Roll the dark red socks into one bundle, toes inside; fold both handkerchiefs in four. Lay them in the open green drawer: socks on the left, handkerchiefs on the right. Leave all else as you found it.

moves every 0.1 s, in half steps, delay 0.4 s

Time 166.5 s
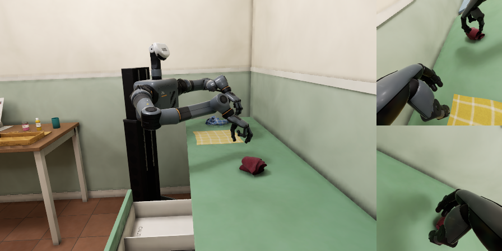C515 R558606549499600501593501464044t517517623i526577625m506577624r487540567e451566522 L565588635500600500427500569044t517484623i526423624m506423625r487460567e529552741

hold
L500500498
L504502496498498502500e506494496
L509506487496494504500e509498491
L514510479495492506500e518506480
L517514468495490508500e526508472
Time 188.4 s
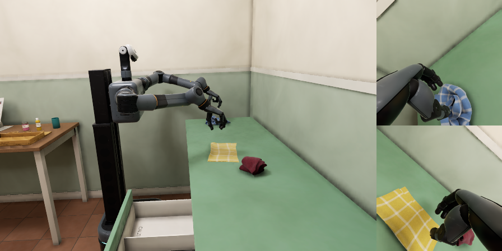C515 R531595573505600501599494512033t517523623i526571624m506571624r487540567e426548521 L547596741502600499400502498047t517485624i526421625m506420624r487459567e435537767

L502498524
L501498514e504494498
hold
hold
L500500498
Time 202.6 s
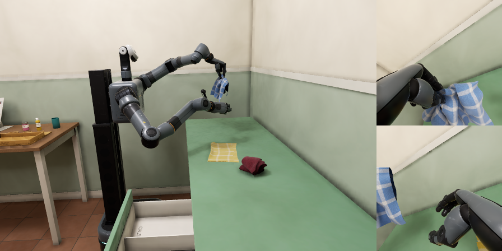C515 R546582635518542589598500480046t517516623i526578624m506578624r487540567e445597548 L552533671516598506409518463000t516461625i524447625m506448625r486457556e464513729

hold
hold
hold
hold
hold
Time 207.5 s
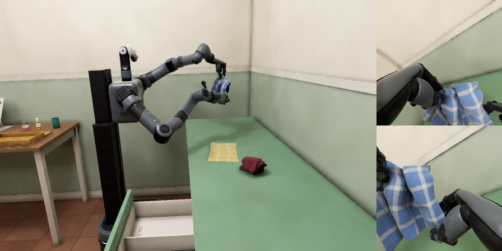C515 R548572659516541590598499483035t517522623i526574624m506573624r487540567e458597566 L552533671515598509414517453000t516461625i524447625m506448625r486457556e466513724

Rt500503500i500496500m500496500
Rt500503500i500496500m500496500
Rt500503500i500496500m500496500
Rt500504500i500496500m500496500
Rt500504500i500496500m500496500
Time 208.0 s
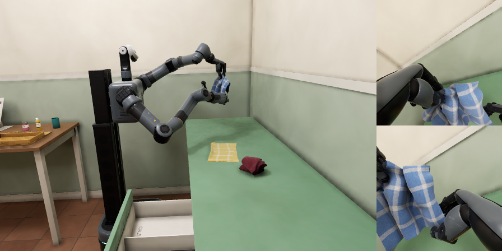C515 R548572659516541590598499483025t517526623i525567624m506566624r487540567e458597566 L552533671515598509414517453000t516461625i524447625m506448625r486457556e466513724

Rt500504500i500496500m500495500
Rt500504500i500496500m500495500
Rt500504500i500496500m500495500
Rt500504500i500496500m500495500
Rt500504500i500496500m500495500
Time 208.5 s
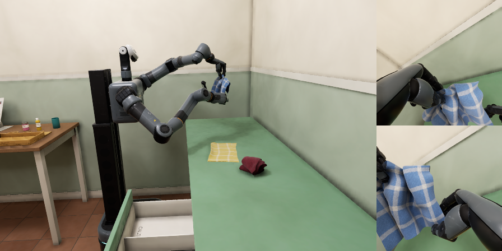C515 R548572659516541590598499483013t517531623i525561624m506560624r487540567e458597566 L552533671515598509414517453000t516461625i524447625m506448625r486457556e466513724

Rt500504500i500495500m500495500
Rt500504500i500495500m500495500
Rt500504500i500495500m500496500
Rt500505500i500495499m500497500
Rt500506500i500495499
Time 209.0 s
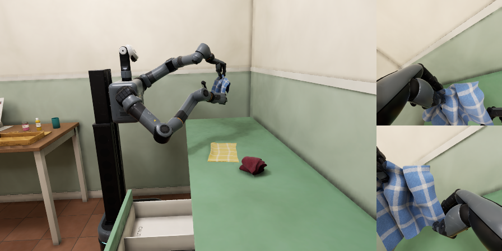C515 R548572659516541590598499483000t517537623i524555625m506552625r487540567e458597566 L552533671515598509414517453000t516461625i524447625m506448625r486457556e466513724

Rt500504499i500497499
Rt501511496i499493498m500494497r500500499
Rt502520493i499489496m500490495r500500497
Rt503526490i499487495m500488493
Rr500500497
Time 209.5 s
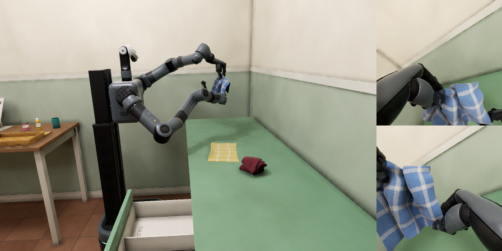C515 R548572659516541590598499483000t517538625i524552626m506550626r487540567e458597566 L552533671515598509414517453000t516461625i524447625m506448625r486457556e466513724

Rt503525490r500500497
Rr500500497
Rr500500497
Rr500500497
hold
Rr500501498
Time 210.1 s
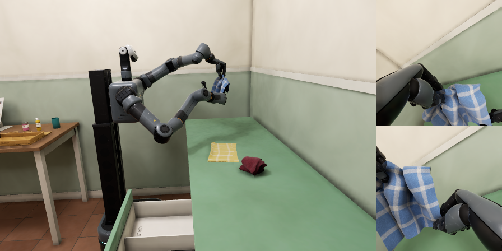C515 R548572659516541590598499483000t517539624i524550625m506548625r487540562e458597566 L552533671515598509414517453000t516461625i524447625m506448625r486457556e466513724

hold
Rr500501499
Rr500501499
Rr500501499
Rr500501499
Rr500501499
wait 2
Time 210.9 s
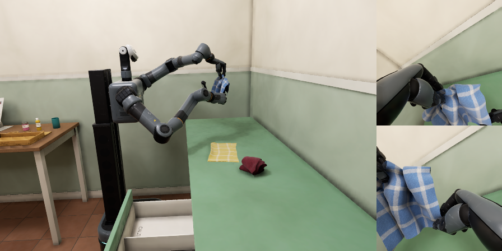C515 R548572659516541590598499483000t517539624i524550625m506548625r487542557e458597566 L552533671515598509414517453000t516461625i524447625m506448625r486457556e466513724

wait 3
R494490497498496502500 L500502502496504498500
R487482491496492504500 L502506504490508497500
R481474488493488507500 L505510508486510497500
R475466486491482507500 L505514510482514495500
R472460480489480509500 L507518509477516494500
R470456478487478511500 L507522511475518494500
R470454480487476511500 L505520510473520494500
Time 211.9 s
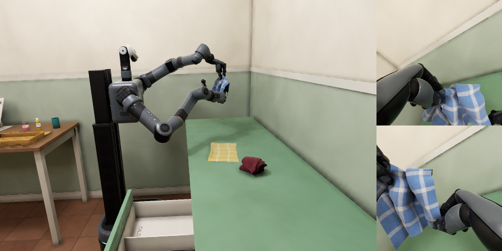C515 R546570658512543590599502486000t517539624i524550625m506548625r486543556e459595564 L553534672517599503412517455000t516461625i524447625m506448625r486457556e465514727

R471454484487476509500 L502520506473520494500e476524550
R475454486487476509500 L500524504473520494500
R477452488487476511500 L498524502475518492500
R479452492487478511500 L496524500475518492500
R481454493487478509500 L496524498475518494500
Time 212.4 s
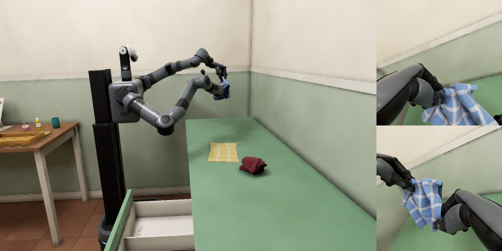C515 R538559653490552585599510505000t516539624i524551625m506548625r486543556e464583556 L555539673521595478406513467000t516461625i524447625m506448625r486457556e461521740

R486460495489480507500 L496520496478516496500
R488466495491484507500 L496518496482514495500
R490474497495488506500 L496514498486510497500
R494482498496492504500 L496510498490508499500t504475490i499514495
R498492498 L500504498496504498500t503484494i499507497m500504496r500501502
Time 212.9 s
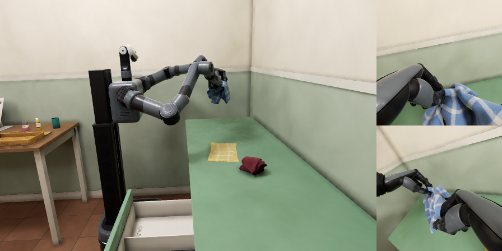C515 R532546650468560573595521524000t516539624i524551625m506548625r486543556e470570557 L554545672521586454403513481000t515461624i524447625m506447625r486457556e455528751

Lt502502498i501493500m500492499r500501505
Lt502514499i501485500m500484499r500502509
L500498500t501518499i502484499m500484500r500501508
Lt500515500i501488499
Lt500506500m500496500r500500502
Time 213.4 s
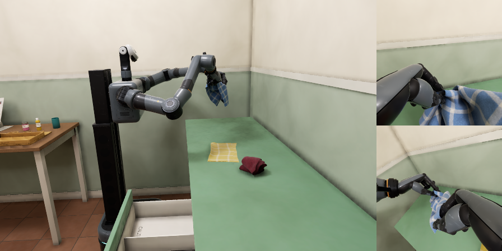C515 R530541649460562568592526531000t516540624i524551625m506548625r486543556e473563560 L553548671519581444402514487000t515460624i524447626m506446625r487458557e453532755

Li500499500
hold
hold
hold
hold
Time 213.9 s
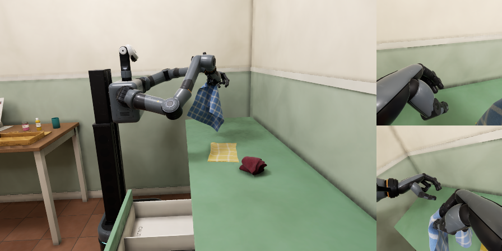C515 R530542649460562568592526530000t516540624i524551625m506548625r486543556e473563560 L553548671519581444402514487031t517477623i526429624m506429624r487459566e453532755

hold
hold
R498498502496496496500 L497512514496502500500t500501500i500499500
R498496502491494493500 L499524532492502503500
R500492504487492489500 L498536552490504505500
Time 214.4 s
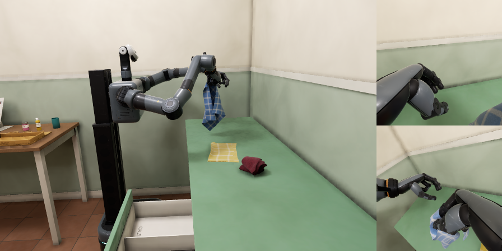C515 R530542649460562568592526530000t516540624i524551625m506548625r486543556e473563560 L553548671519581444402514487030t517477623i526430625m506430624r487459566e453532755

R500490506483490485500 L497544566488506505500e464508529
R500490506479488484500 L498554578487506507500
R500488506474486482500 L499560586485508507500
R500488506474486480500 L499562586483508507500
R502488506474486478500 L499558584485506507500
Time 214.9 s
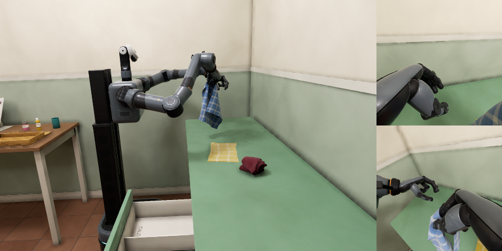C515 R530541649461569561592522533000t516540624i524551625m506548625r486543556e474560561 L553554679516578439401511489031t517478623i526429625m506430624r487459566e449534758

R500488506472484478500 L500552574487506507500
R500488504472484478500 L499542558489506507500
R500488504474484480500 L499532542492504505500
R500490506474486480500 L498520528496504502500
R500490506474486478500 L499510514498502502500
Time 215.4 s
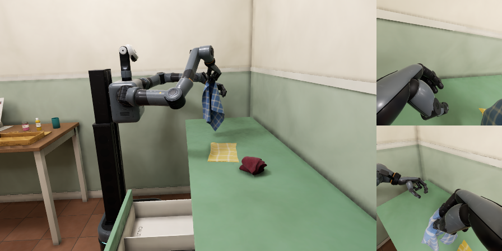C515 R531538650469588537590514541000t516540624i524551625m506547625r486543556e478551565 L553569702507568427400503494032t517478623i526429625m506430624r487459566e439539765

R498490506474484478500
R498490506472484478500
R498492506472486478500
R500492506474486480500
R500492506474484480500
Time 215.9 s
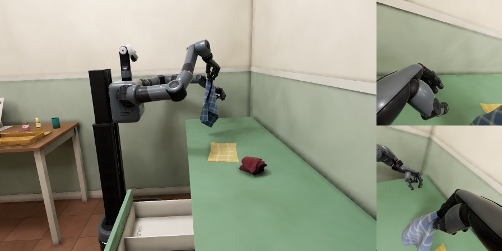C515 R531536650485598510585508552000t516540624i524551625m506547625r486543556e479542571 L552576711502564423400500497032t517478623i526429625m506430624r487459566e438545766

R500494504474484480500
R498496506474484478500
R498496506472486478500
R498494506474484478500
R498496506478482478500
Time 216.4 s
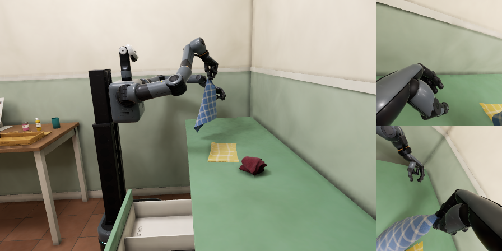C515 R532534651505598483578507562000t516540624i524551625m506547625r486543556e480535575 L552576711502564423400500497032t517478623i526429625m506430624r487459566e438544766

R500496506484480475500e495494486
R500498504488480473500
R500498502490478473500
R500498504490476473500
R500498504490478473500
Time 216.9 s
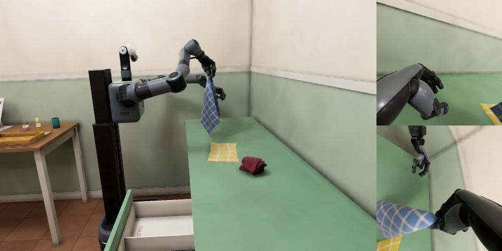C515 R533532652530588464568506573000t516540624i524551625m506547624r486543556e479531577 L552576711502564423400500497032t517478623i526429625m506430624r487459566e438544766

R500502504490478473500
R502502504490478473500
R502502504490478471500
R502502504488478471500
R502504504488478473500
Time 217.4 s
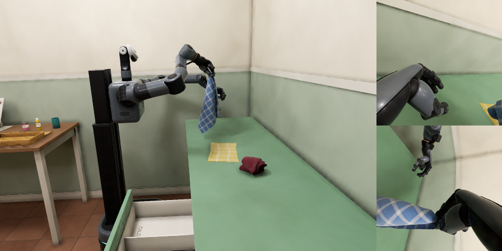C515 R534531653559573465552499585000t516540624i524550625m506547624r486543556e478533570 L552575711502564423400500497032t517478623i526429625m506430624r487459566e438545766

R502502504490476473500
R504502504490478473500
R504504502490480473500
R504504502498484474500
R504502502508490477500
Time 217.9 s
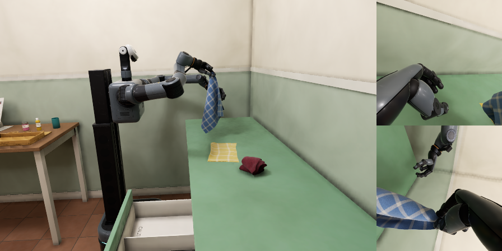C515 R536531655582550474532497595000t516540624i524550625m506547624r486543556e476537563 L552576711502564423400500497032t517478623i526429625m506430624r487459566e438545766

R502502500519498482500
R500502500529506486500
R500500500535510487500
R500500500535510487500e500550506
R500502498533508485500
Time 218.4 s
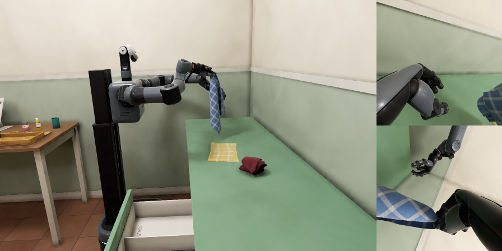C515 R537531656595529486517492598000t515540624i524550625m506547624r486543556e473544556 L552575711502564423400500497032t517478623i526429625m506430624r487459566e438545766

R500502498531508485500
R502502500527508490500
R502500500523508490500
R500500500517506493500
R500500500512504495500
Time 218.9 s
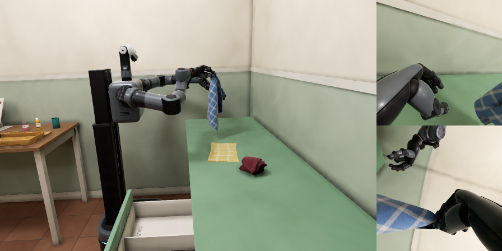C515 R537531656597521487521460589000t516540624i524550625m506547624r486543556e473558557 L552575711502564423400500497032t517478623i526429625m506430624r487459566e438544766

hold
hold
hold
hold
hold
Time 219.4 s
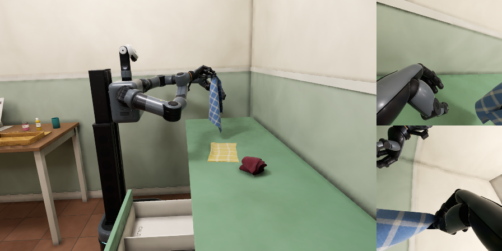C515 R537531656597518485522444580000t516540624i524550625m506546624r486543556e473567561 L552576711502564423400500497032t517478623i526429625m506430624r487459566e438544766

L500500496
L503502486500504498500
L506508471500510498500e519528492
L509514459498512496500e523546488
Re500500498 L508518455496512496500e527560486
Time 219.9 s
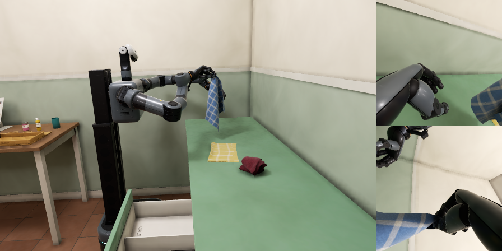C515 R537531656597517485522444580000t516540624i524550625m506546624r486543556e473567561 L552576711502564423400500497032t517478623i526429625m506430624r487459566e438544766

L511518457494512495500e526578478
L509524467492510495500e518586474
L507534481488506497500e512596469
L508540503486500497500e501600466
L506552522484494501500e489600463
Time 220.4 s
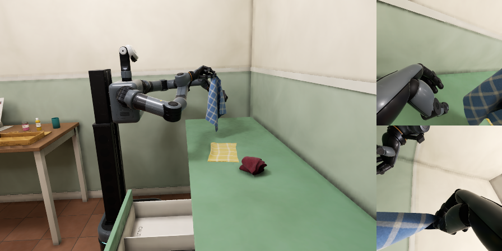C515 R537531656597517485522444580000t516540624i524550625m506546624r486543556e473567561 L554578701497563422400503507032t517478623i526429625m506430624r487459566e443554764

L499562536484490503500e481594463
L494564547484488505500e475582464
L490564547487488507500e475570466
L489556541491488507500e478552474
L490542529494492504500e482534481
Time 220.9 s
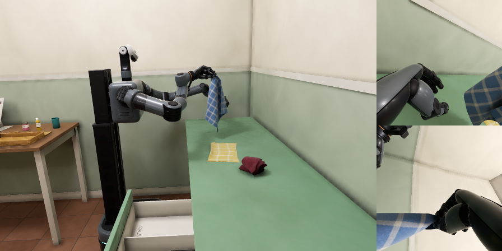C515 R537531656597517485522444580000t516540624i524550625m506546624r486543556e473567561 L556590700497553415400505507032t517478623i526429625m506430624r487459566e445579755

L493522515496496502500e491516491
L498506504e498504498
hold
hold
hold
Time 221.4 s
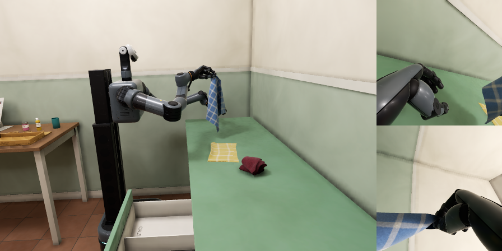C515 R537531656597517485522444580000t516540624i524550625m506546624r486543556e473567561 L554604711503544410400500497032t517478623i526429625m506430624r487459566e439596747

hold
hold
hold
hold
hold
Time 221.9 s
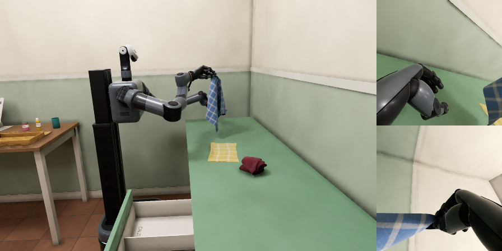C515 R537531656597517485522444580000t516540624i524550625m506546624r486543556e473567561 L554604711503544410400500497032t517478623i526429625m506430624r487459566e438597747

hold
hold
hold
hold
hold
